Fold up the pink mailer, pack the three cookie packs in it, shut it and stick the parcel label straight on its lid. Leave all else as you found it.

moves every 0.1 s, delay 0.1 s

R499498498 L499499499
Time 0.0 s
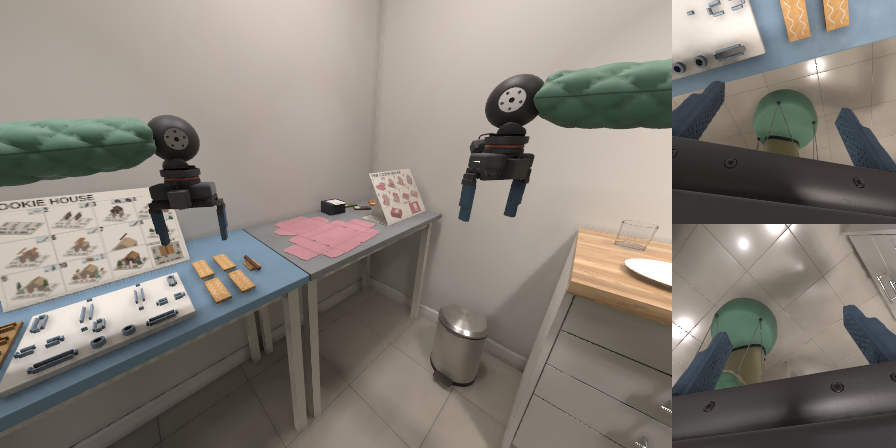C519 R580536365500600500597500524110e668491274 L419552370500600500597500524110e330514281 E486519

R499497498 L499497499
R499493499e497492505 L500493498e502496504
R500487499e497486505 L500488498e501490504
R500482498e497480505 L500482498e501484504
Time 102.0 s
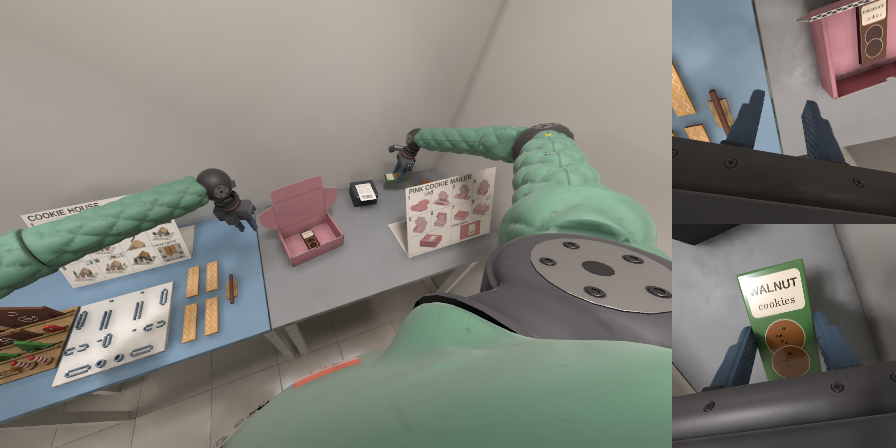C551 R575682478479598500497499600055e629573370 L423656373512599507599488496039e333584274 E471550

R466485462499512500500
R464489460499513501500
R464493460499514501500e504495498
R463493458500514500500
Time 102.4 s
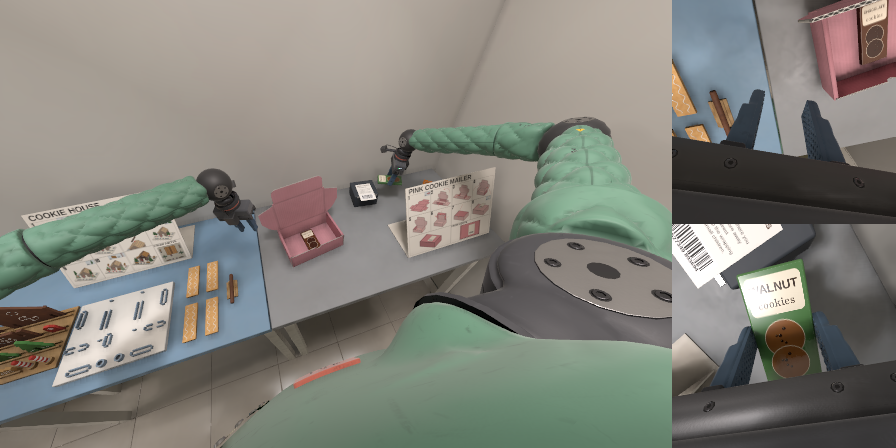C551 R560677462479598504516500599055e637568364 L423656373512599507599488496039e333585274 E471550

R463491459500513500500
R465492459499513500500
R464493459499513501500
R464493459500513500500
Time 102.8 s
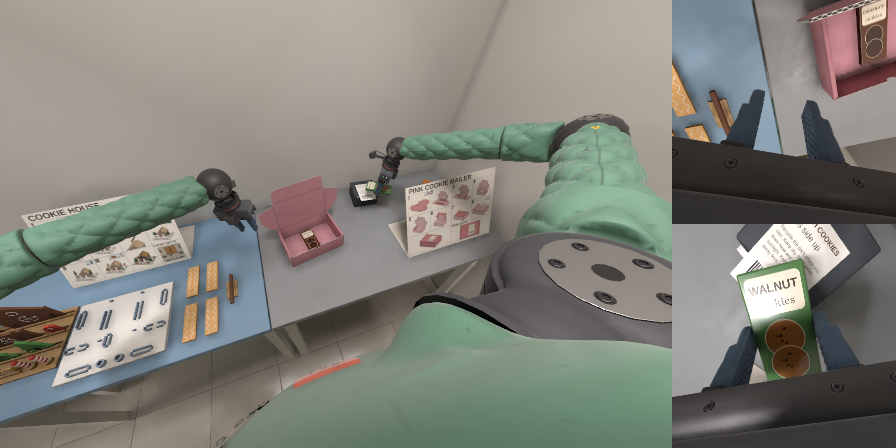C551 R545675445480598508536500593055e640566362 L423656373512599507599488496039e333584274 E471550

R463493459500514500500e492501507
R464492460500513500500e491501508
R463492459500513500500e488503510
R464492459500514500500
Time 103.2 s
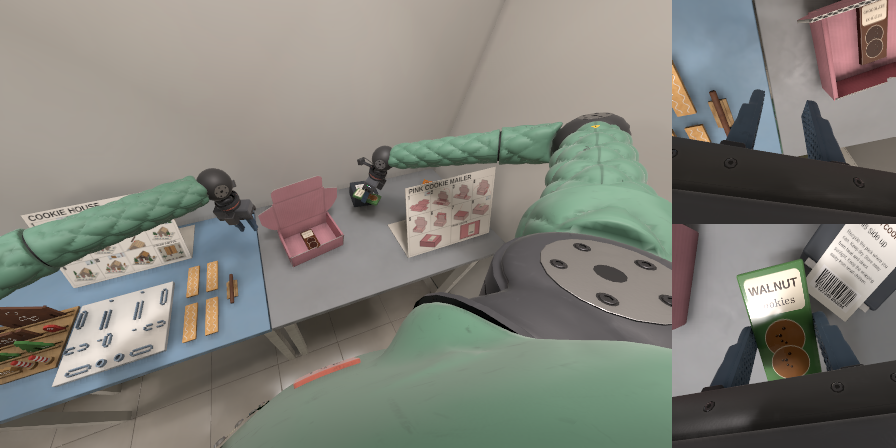C551 R529672428483598512554499584055e639566363 L423656373512599507599488496039e333584274 E471550

R465492459500514501500
R465493459499513501500
R464493459499513500500
R463493460500513500500e475509518
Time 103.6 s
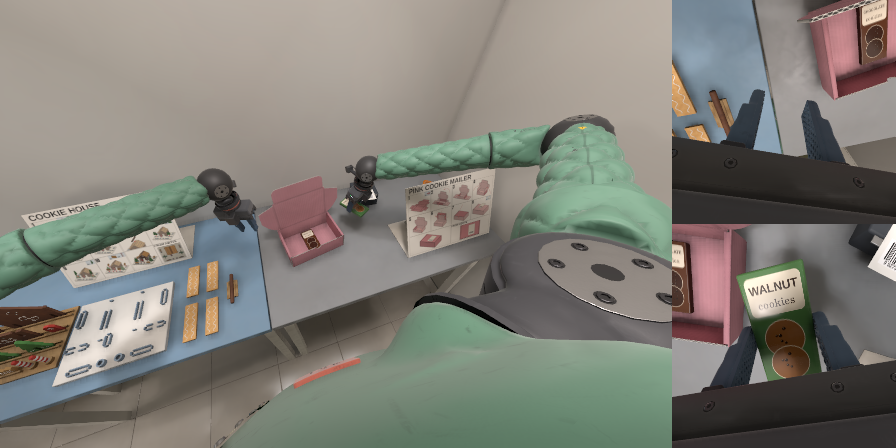C550 R514670411485598515570500572055e634569367 L423656373512599507599488496039e334585275 E471550

R461495462500513500500e470509521
R458499467500513500500
R455507475500511500500
R452513484500509500500
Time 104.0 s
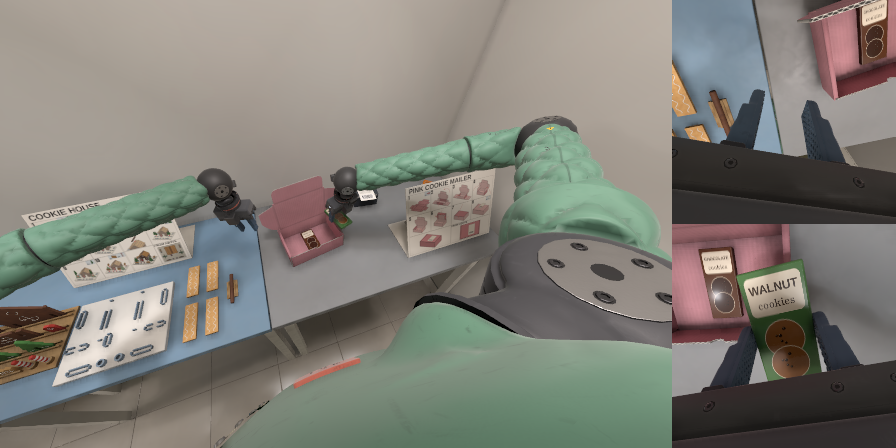C550 R496670398488598517582500558055e621574375 L423656374512599507599488496039e334585275 E471550

R450518492500508500500
R452522496500507500500e447524521
R459529498500505500500e450522517
R468536498500504500500
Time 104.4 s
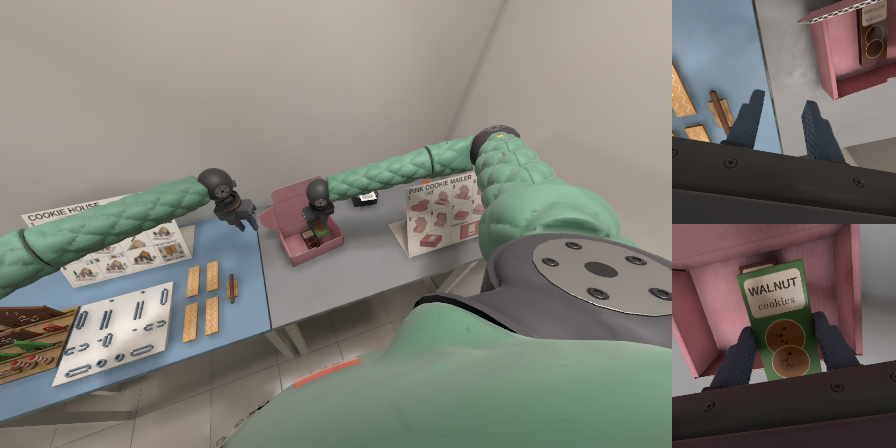C551 R477681396490598518587500549055e601584383 L424656373512599507599488496039e335584275 E471550

R481544498
R493547498501501501500
R500534499e487519498
R502517499e490509500
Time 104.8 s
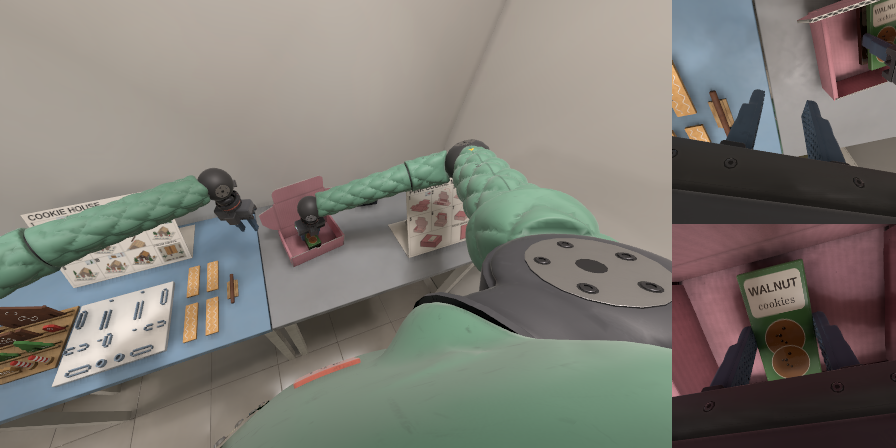C551 R472699395490598518589500547055e593594383 L424656373512599507599488496039e335584275 E471550

R501504499
hold
hold
hold
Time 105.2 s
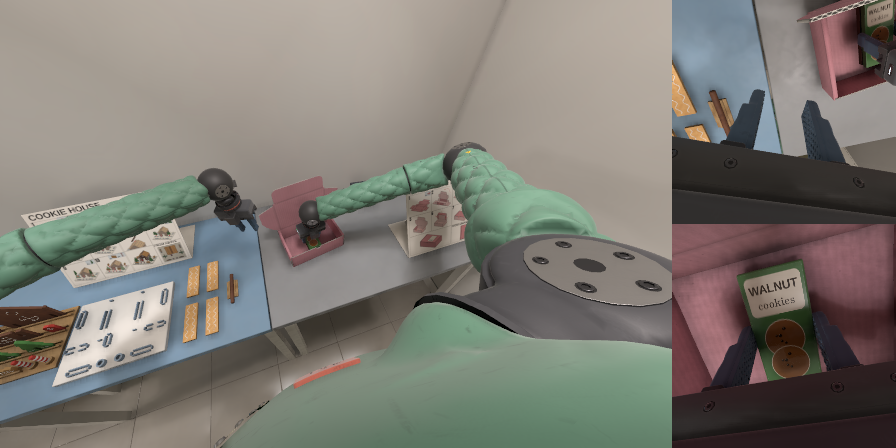C551 R472701396490598519588500547055e592595383 L424656373512599507599488496039e334584275 E471550

hold
hold
R500499499
R500500499
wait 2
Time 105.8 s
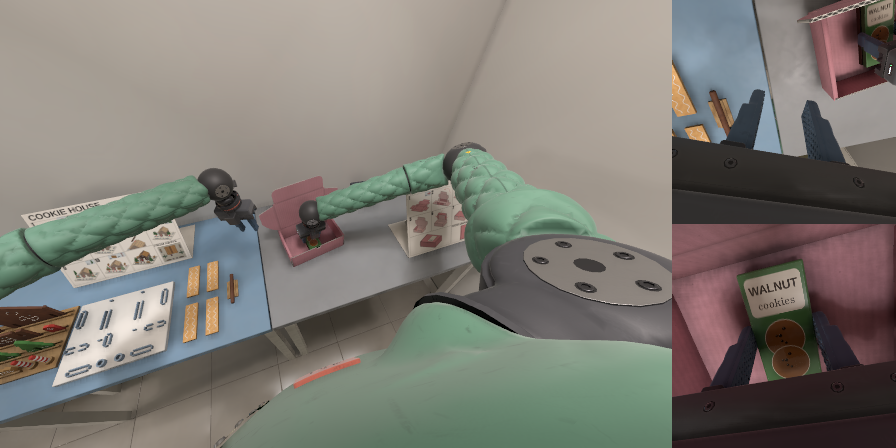C551 R472701396490598519588500547055e592595383 L424656373512599507599488496039e335584275 E471550

hold
R500497498500500500518
R500496498
R500494499
R500490499
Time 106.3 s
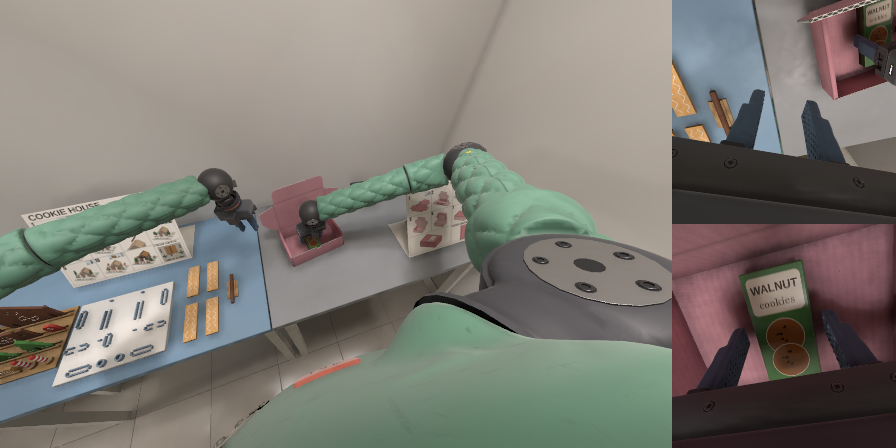C551 R472700396490598518588501547073e593594383 L424656373512599507599488496039e335584275 E471550

R500472499
R504455500500500499500e506480505
R517454506498500498500e515474503
R531466513496500498504e522476498
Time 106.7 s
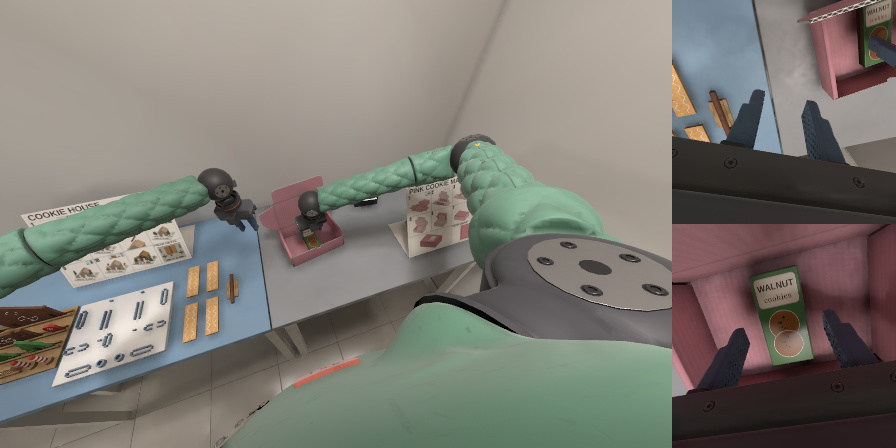C551 R475685397491598518588500547073e598586384 L424656373512599507599488496039e335584275 E471550

R542481520494500497500
R549493523493500496507
R550498524493500496500
R550499524493500496500
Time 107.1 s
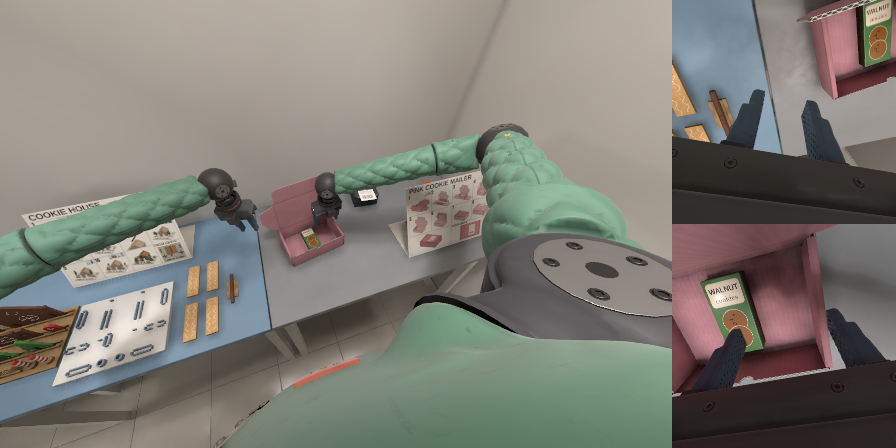C550 R494681407495600508588500547080e612579379 L424656373512599507599488496039e334584275 E471550

R548499523494501497500e520491491
R550499524496503497504e519490491
R550499525498506498500e519492490
R549499524500509499500e518496489
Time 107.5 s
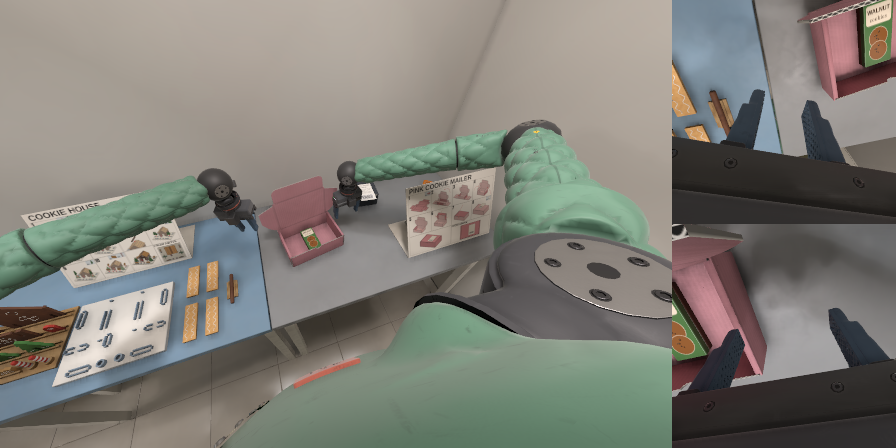C551 R516681418499600502590500543084e624574373 L423656373512599507599488496039e334584274 E471550

R549499525502511499500e518494489
R549499525502512499500
R548499526502513500500
R547499525503513500503
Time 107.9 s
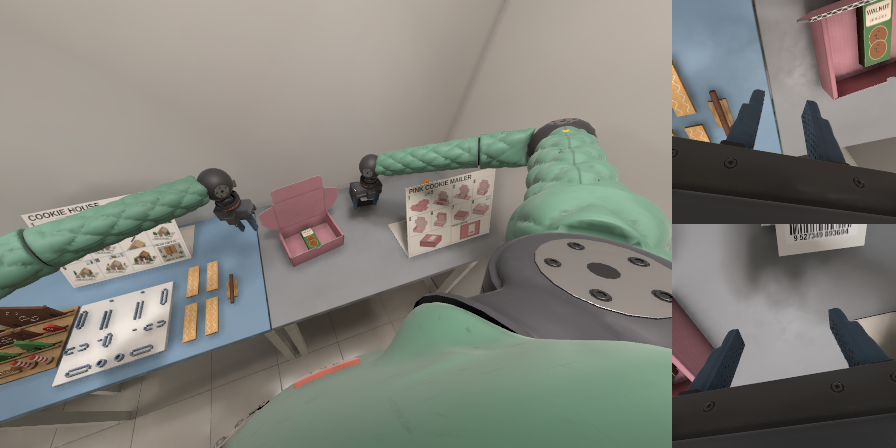C551 R537682429500600504597499526084e634571367 L423656373512599507599488496039e334584274 E471550

R548499525503512500500
R549499525503512500504
R548499525503512500500e506497495
R550499526503513499500e505496496
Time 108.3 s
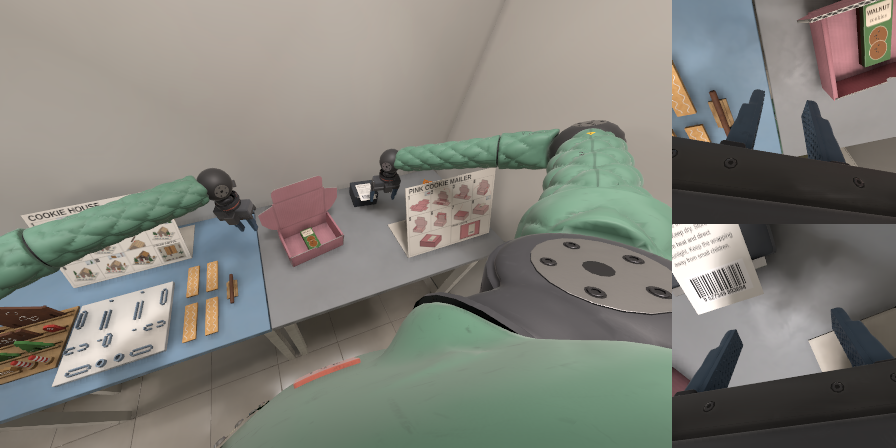C551 R558682441501600508600498508088e641568360 L423656373512599507599488496039e333585274 E471550

R548498526503513500500e503498498
R548499525503512500500
R549499526503512500503
R549499525502512500500
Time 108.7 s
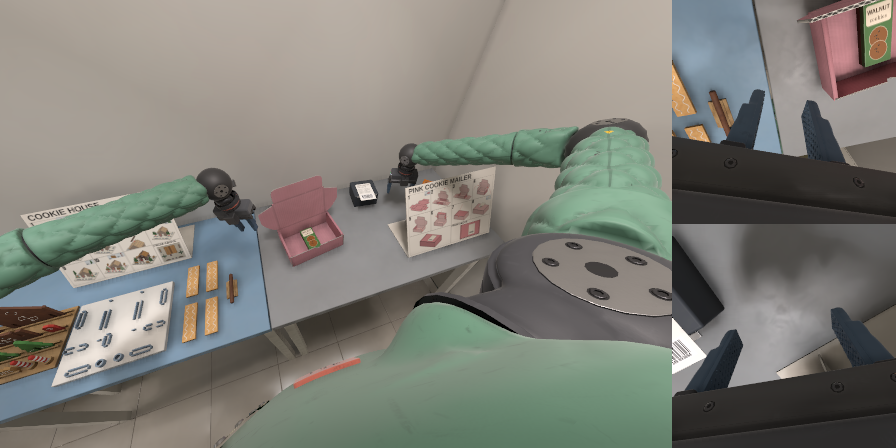C551 R579682453502599511599499489091e645566357 L423655373512599507599488496039e333584274 E471550

R549499525502512500500
R548498526503513499500
R548498525503513499500e492503507
R548499525503513500500
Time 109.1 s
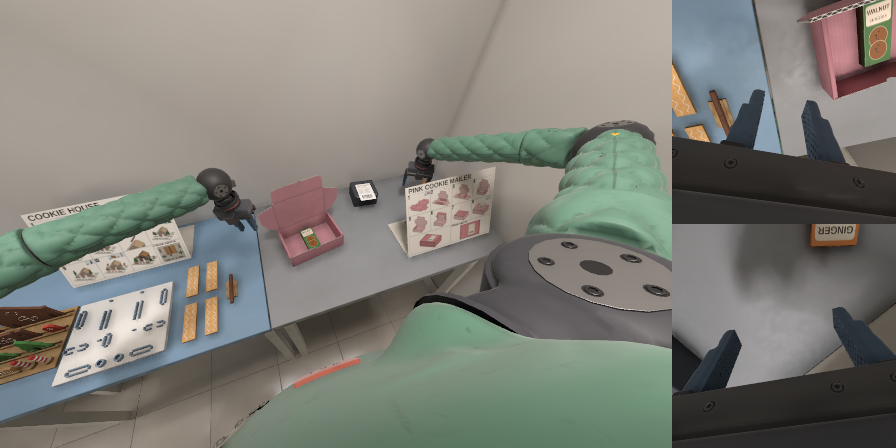C551 R600683464505599513595499470091e646566356 L423656373512599507599488496039e333584274 E471550

R548498525503512500503
R546499523503511499500
R528498513502507499500
R509497504
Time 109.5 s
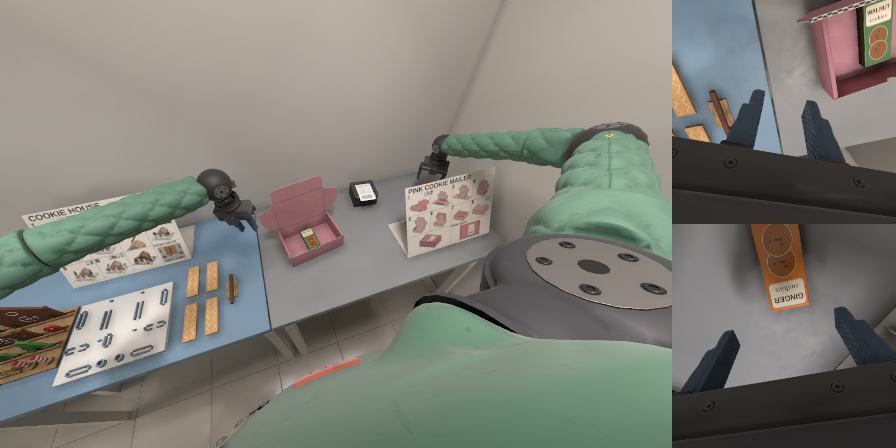C551 R618684474507599515590500456094e645568356 L423656373512599507599488496039e333585274 E471550

hold
R499497498
hold
hold
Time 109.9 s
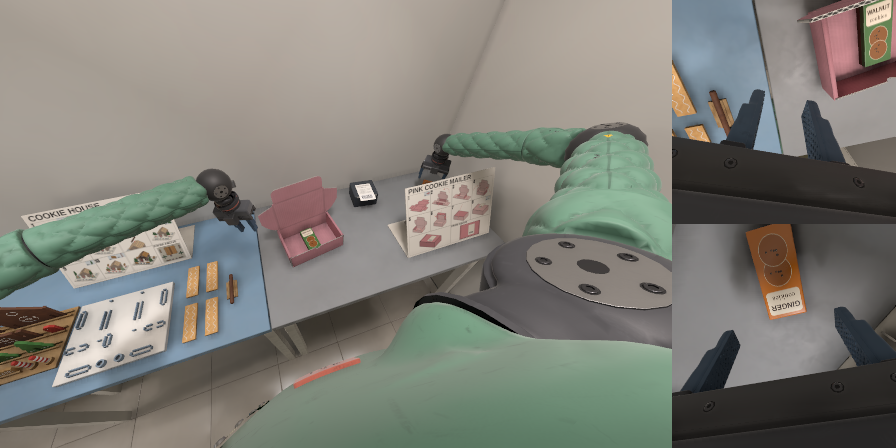C551 R618683474508598516590500456094e645568357 L423656373512599507599488496039e333585274 E471550

hold
R507515513500500500490
R513533525500500500488
R510547524e452539532
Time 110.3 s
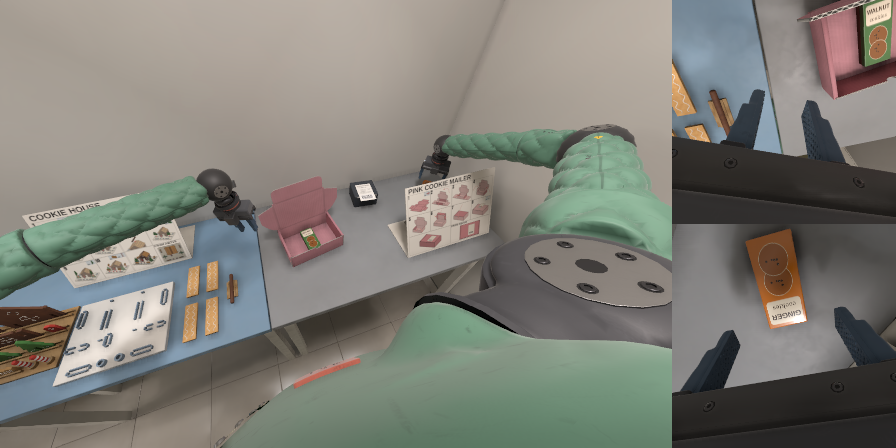C550 R621690480507599515590500456094e638574362 L422656374512599507599488496039e333585275 E471550

R507547516e454539527
R503532508
R501515501
R501502498
